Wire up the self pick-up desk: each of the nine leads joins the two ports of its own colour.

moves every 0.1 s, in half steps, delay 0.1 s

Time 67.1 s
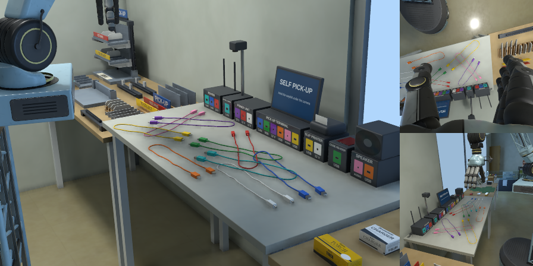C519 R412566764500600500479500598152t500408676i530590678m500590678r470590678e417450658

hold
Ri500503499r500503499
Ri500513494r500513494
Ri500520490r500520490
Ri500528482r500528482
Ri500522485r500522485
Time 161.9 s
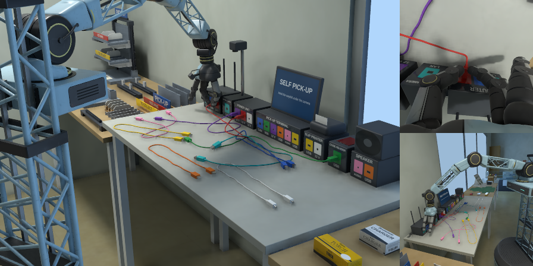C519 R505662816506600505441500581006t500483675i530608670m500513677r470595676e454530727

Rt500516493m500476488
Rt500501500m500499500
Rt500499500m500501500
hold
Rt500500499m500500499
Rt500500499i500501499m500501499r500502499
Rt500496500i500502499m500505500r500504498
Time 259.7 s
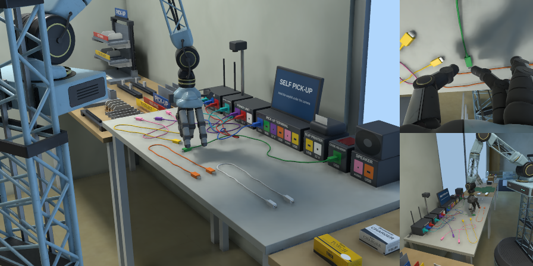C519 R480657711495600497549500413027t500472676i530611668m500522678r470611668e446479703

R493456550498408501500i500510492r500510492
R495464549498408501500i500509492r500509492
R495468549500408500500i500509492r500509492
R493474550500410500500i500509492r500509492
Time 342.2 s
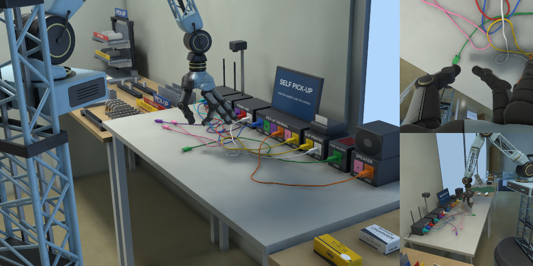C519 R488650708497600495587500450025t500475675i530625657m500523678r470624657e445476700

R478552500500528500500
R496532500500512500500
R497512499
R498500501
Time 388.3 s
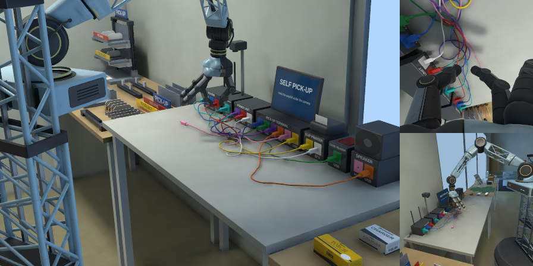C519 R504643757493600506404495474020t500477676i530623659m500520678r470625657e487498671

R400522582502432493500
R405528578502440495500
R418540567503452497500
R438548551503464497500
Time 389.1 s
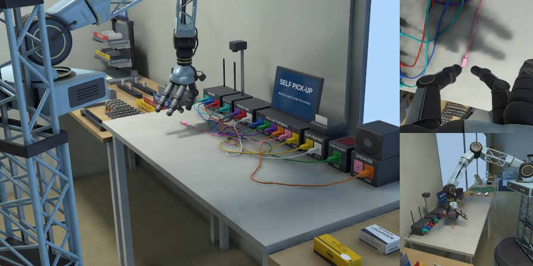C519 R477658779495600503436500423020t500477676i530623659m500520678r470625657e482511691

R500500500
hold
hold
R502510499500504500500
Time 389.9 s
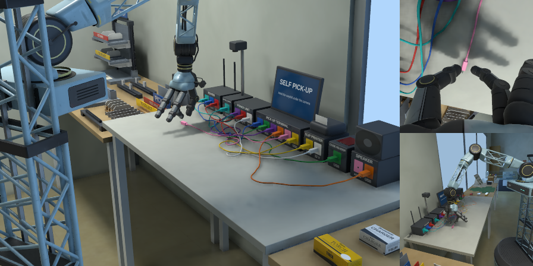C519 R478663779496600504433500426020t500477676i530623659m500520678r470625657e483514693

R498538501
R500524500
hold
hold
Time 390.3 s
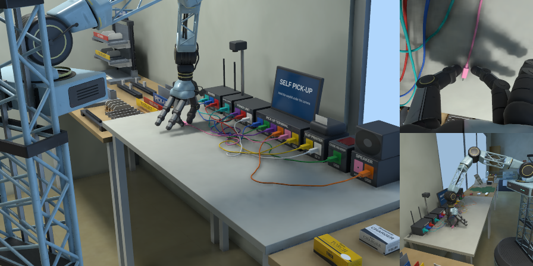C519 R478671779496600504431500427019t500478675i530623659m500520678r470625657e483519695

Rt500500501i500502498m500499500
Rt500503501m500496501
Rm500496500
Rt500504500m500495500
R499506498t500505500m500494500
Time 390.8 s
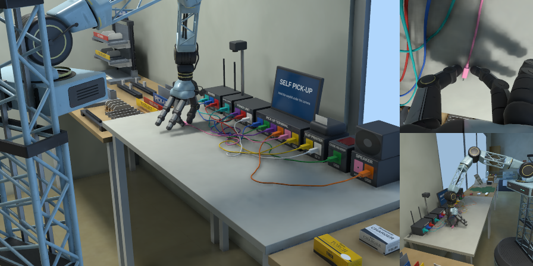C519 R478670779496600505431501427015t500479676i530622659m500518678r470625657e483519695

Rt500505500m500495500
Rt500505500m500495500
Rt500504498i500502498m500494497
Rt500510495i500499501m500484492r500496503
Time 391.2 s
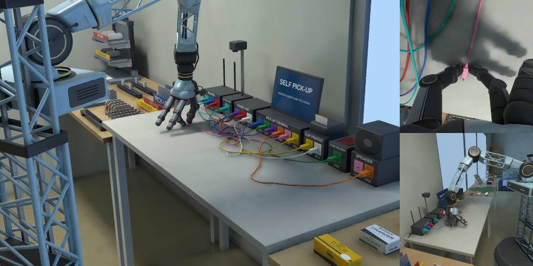C519 R478670779496600505431501427010t500481677i530622659m500514679r470625657e483519695

Rt500516492i500495504m500475487r500492507
R499504496t500517493i500492506r500492507
R499496496i500491507r500492506
R499488498i500492506r500492506
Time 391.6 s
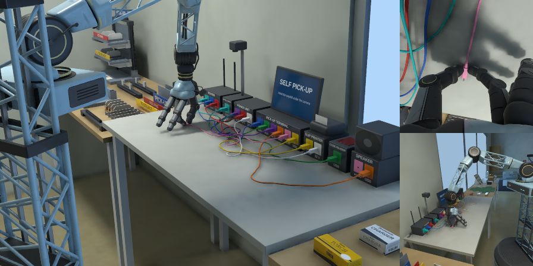C519 R478671779496600505431501427007t500482675i530616665m500512677r470618663e483519695

R500476500i500492505r500493505
R500468500i500494504r500492505
R500458500i500495503r500493505
R500452500i500494503r500494504
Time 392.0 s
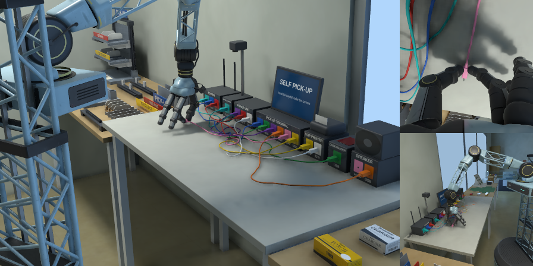C519 R478667779496600504431500428007t500482675i530607670m500512677r470610669e483516694

R498452501
R498462501i500496502r500500499
R500478500i500495502r500501499
Ri500495502r500499500
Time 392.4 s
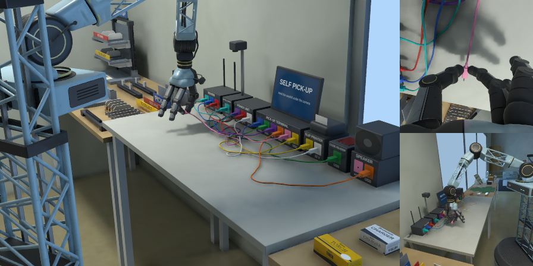C519 R478657779496600504431500427007t500482675i530601673m500512677r470604672e482509691

Rr500495503
Ri500496502
hold
R504490482500504500500
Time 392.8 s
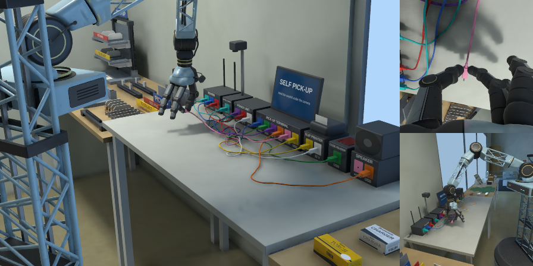C519 R478657779496600504431500427007t500482675i530596676m500512677r470601674e482510691

R510474453500510500500
R519464418498518501500
R524468393499524503500
R527478379498530505500
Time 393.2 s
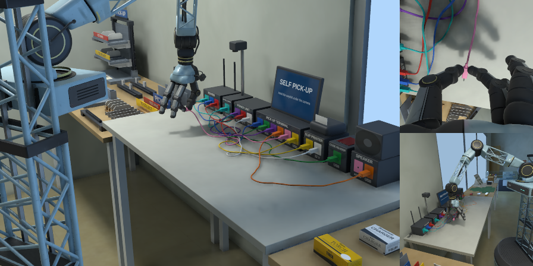C519 R480652768496600504425500434007t500482675i530594677m500512677r470600675e482499681

R530482374498534505500
R531482373497538503500
R536484373497542503500
R544486377498544505500
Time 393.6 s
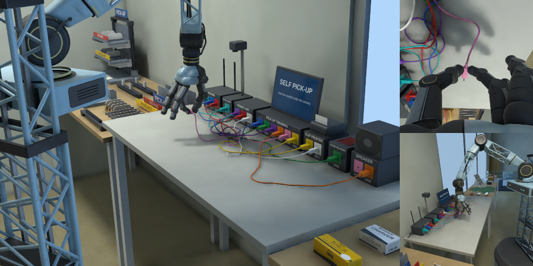C519 R486648743495600505411498454007t500482675i530594677m500512677r470600675e482487665

R553490378498546505500e509470411
R558492382498546505500
R562492385498548505500
R567494387500550504500
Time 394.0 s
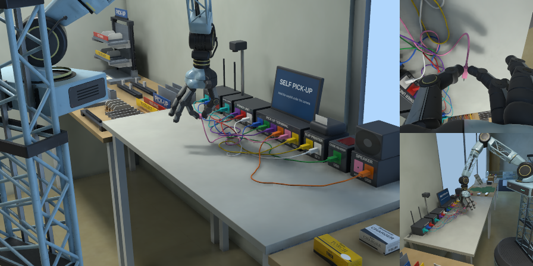C519 R497646718493600506401494485007t500482675i530594677m500512677r470600675e484482648

R570494391500550504500
R570496391500550506500
R572496390500548504500
R574498389501548504500
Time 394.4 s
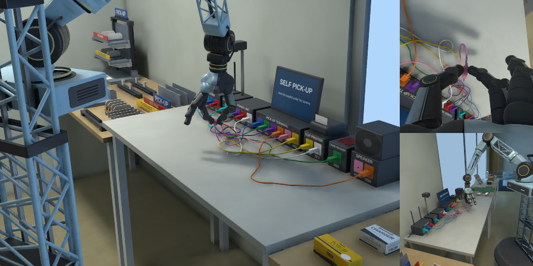C519 R510645696492599509403490521007t500482675i530594677m500512677r470600675e485480630

R577498392501548504500
R579502396501546504500
R582504399501544504500
R584508400501540502500
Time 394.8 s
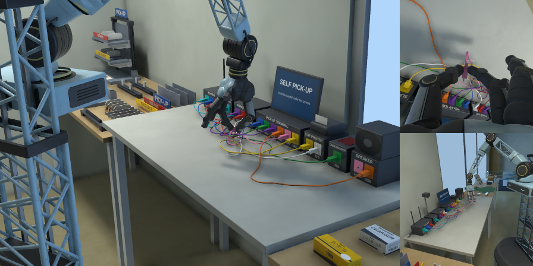C519 R526645674493599513415488551007t500482675i530594677m500512677r470600675e486482614

R587508401503538501500
R588510405503536501500
R589512407503532501500
R583512413500526500500
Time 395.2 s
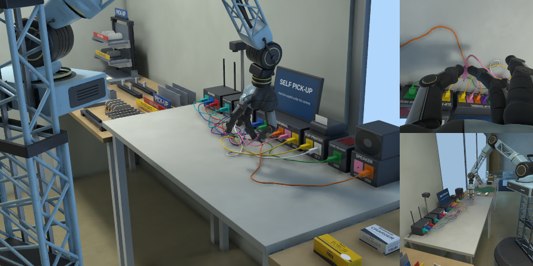C519 R544647654495599516432485572007t500482675i530594677m500512677r470600675e489489601

R572510424500518500500
R559506440499510498500
R546506451
R529504470
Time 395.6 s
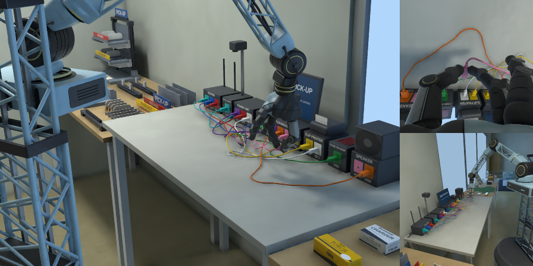C519 R558649640497598517440484579007t500482675i530594677m500513677r470600675e491495593

R512502487
hold
hold
hold
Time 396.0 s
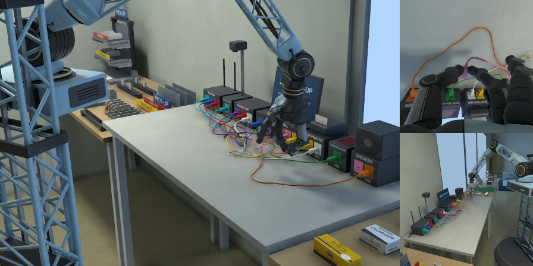C519 R560649637497599517440485579007t500482675i530594677m500513677r470600675e491496592

R503500497
R519502487
R538506475
R552510463
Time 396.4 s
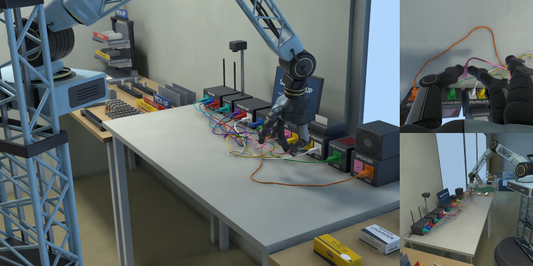C519 R564649635497599517440485579007t500482675i530594677m500513677r470600675e492498591

R559512459501502502500
R564512459
R564514461
R566516465498500501500
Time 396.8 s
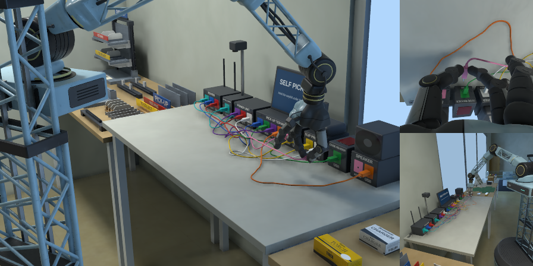C519 R576652626496598517441484579007t500482675i530594677m500513677r470600675e496508588

R565518467
R564526478
R563534487
R560536501
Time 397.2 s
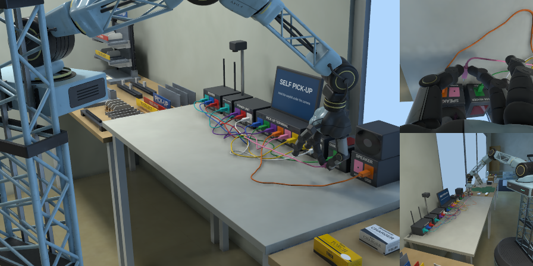C519 R589657621495598517441484579007t500482675i530594677m500513677r470600675e502521589

R556534513
R546522521
R537512518
R521502509
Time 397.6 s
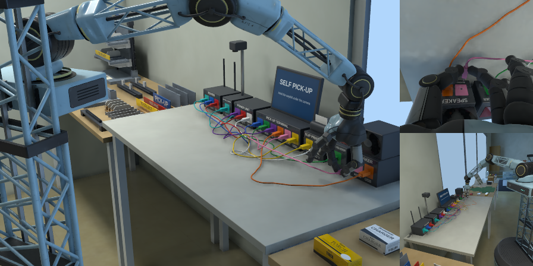C519 R599662624495598517441484579007t500482675i530594677m500513677r470600675e506532594

hold
R500498500
hold
hold
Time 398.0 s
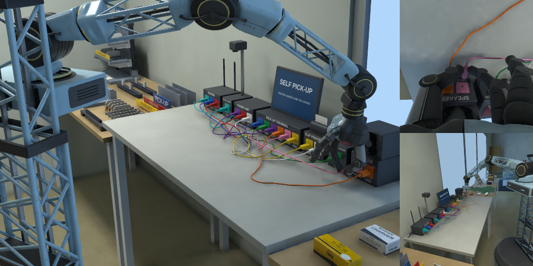C519 R600662625496599516441484579007t500482675i530594677m500513677r470600675e507533595

hold
hold
R508500504
R515500507
R519500510
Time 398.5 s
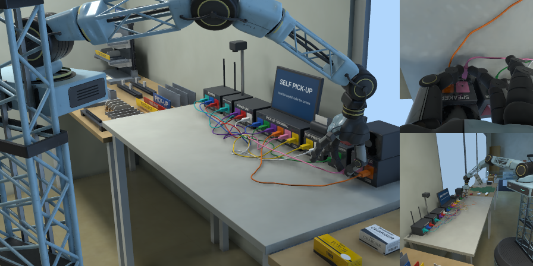C519 R601662625496599516441484579007t500482675i530594677m500513677r470600675e507534596

R516500509
R514500508
R513498506
R511498507
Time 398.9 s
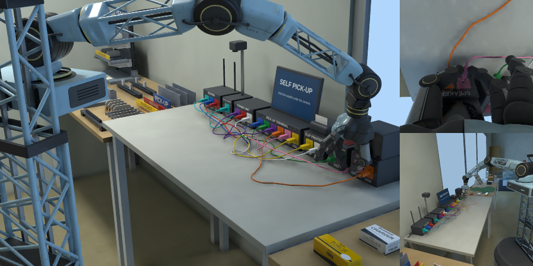C519 R605662627496599516441484579007t500482675i530594677m500513677r470600675e508538598

R510498505
R506500504
hold
R503500501
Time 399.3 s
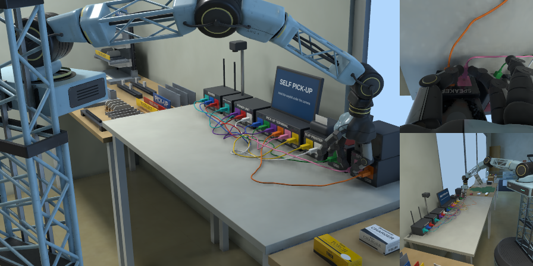C519 R606662628495599516441484579007t500483675i530594677m500513677r470600675e509539599

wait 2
R505500502t500524488i500502499m500466481r500501499
R506500504t500529484m500458474
R508500505t500530484i500501499m500457473r500500499
R511500507t500530484r500498501
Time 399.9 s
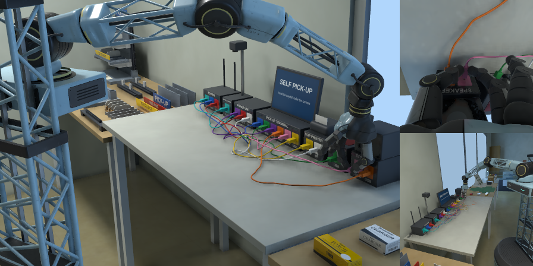C519 R606662628496599516441484579006t500483675i530595676m500512677r470600674e509540600

R514500508i500499500r500496502
R514500510r500495502
R517500511
R517500511
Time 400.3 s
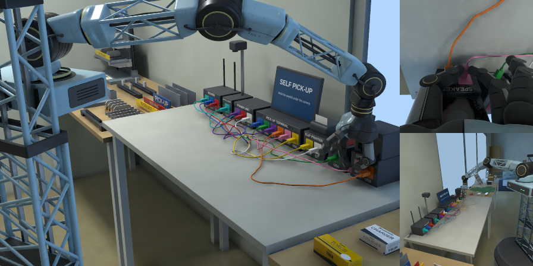C519 R608662629495599516441484579006t500484675i530595676m500513677r470596676e509542602

Rm500456471
hold
R510498505
R505498502
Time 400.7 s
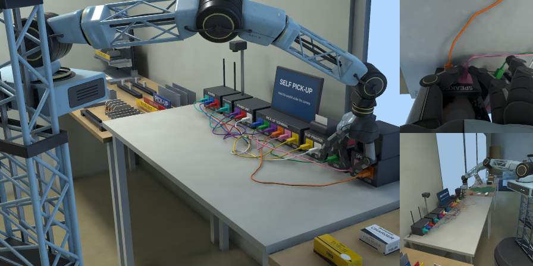C519 R608662629495599516441484579006t500484675i530595676m500513677r470595676e510542602

R500498500
R497498499
R497500499
hold
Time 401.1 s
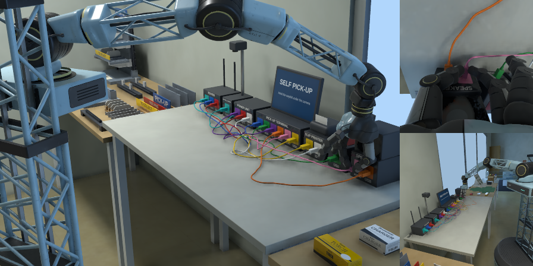C519 R608662629496599516441484579006t500484675i530595676m500513677r470595676e509541601

hold
hold
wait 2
R497498499
R495498498
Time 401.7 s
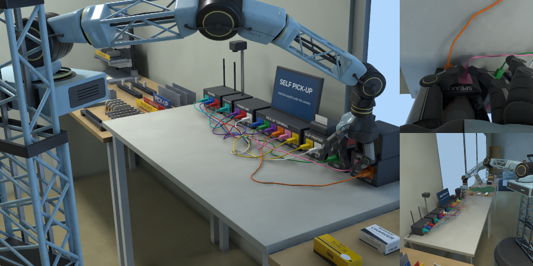C519 R608662629496599517441484579006t500484675i530595676m500513677r470595676e509541601

hold
R497498497
hold
hold
R498498501
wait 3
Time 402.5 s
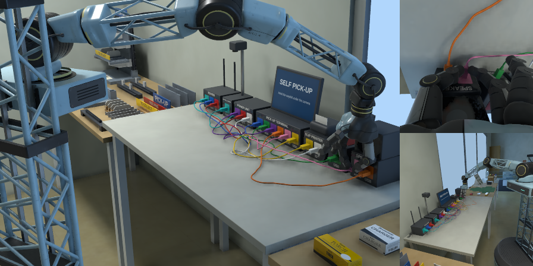C519 R608662629496599516441484579006t500484675i530595676m500513677r470595676e509541601

R500498500
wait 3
Rt500521490m500467482
R497500499t500506498m500489496
R497498497t500499500m500500501
Rm500501500
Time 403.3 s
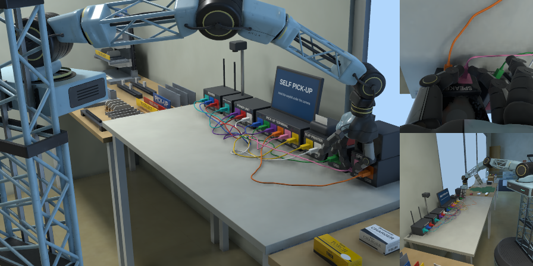C519 R607662629496599516441484579008t500482675i530595676m500514678r470595676e509540601

Rt500500499
Rt500500499m500500499
Rt500497500m500502499
Rt500496500m500502499
